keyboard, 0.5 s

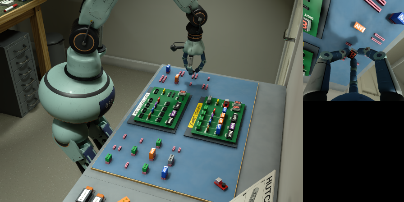R 184 748 1340, 0 100 0, 34 0 94, 24, tips 0 -19 146, 17 10 146, -18 10 146. Base. Camera 1684, 0 56 83, 100 -1 0

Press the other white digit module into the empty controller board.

> a40 r2 s110 q1 x15
